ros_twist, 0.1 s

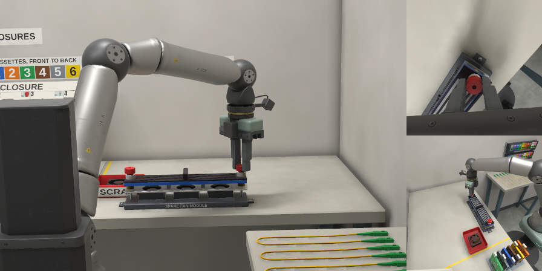R 464 -361 95, 0 0 -100, -78 -63 0, 24. Camera -1164 -250 501, 98 -1 -20, -2 -100 -2

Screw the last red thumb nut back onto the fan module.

twist: {linear: {x: 0.000, y: 0.000, z: 0.000}, angular: {x: 0.00, y: 0.00, z: 0.00}}
gripper: {position: 0.050}
